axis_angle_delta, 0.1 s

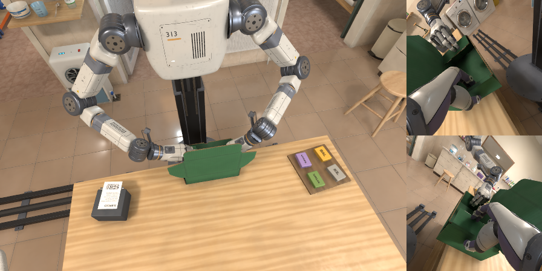R 303 -75 878, 2 38 -92, 3 92 38, 56, tips 15 9 124, 24 79 126, 7 81 126, -10 41 66, -21 40 59. L 314 139 840, 1 -1 -100, 3 100 -1, 5, tips 15 -33 124, 23 -53 125, 6 -54 123, -10 -43 54, -22 -42 50. Base. Camera 804 -64 1762, -56 8 -82, 19 98 -4

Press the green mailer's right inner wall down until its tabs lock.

right position: 0.0 -0.1 -1.2; rotation: -1.00 0.06 0.00 10.4; gripper: 5.0; thumb: 0.0 0.1 0.0; index: 0.0 -0.5 -0.1; middle: 0.0 -0.6 -0.1; ring: 0.0 0.0 0.0; little: 0.0 0.0 0.0
left position: -0.3 0.2 -1.0; rotation: 0.10 1.00 0.00 1.2; gripper: 0.0; thumb: 0.0 -1.1 -0.3; index: -0.1 0.5 -0.2; middle: 0.0 0.3 -0.1; ring: 0.0 0.0 0.3; little: 0.0 0.0 0.0
base: 0.0 0.0 0.0
